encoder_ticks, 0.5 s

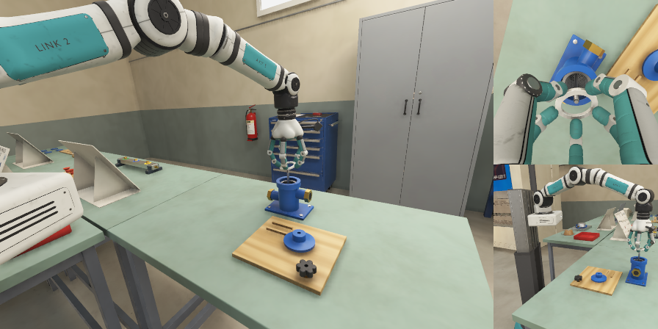R joints 35 63 50 0 66 -166, 653 -414 179, 0 0 -100, -66 75 0, 47, tips 0 -31 146, 31 -10 146, 18 26 146, -18 26 146, -31 -10 146. Torso joints 825. Base. Camera -103 -452 418, 93 23 -30, 21 -97 -8
2445,2768,2616,2046,2803,156,47,0,-31,146,31,-10,146,18,26,146,-18,26,146,-31,-10,146,825,0,0,2048

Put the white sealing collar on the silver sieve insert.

2445,2806,2610,2046,2771,156,32,0,-23,143,17,-7,140,14,16,142,-13,15,141,-17,-8,141,825,0,0,2048
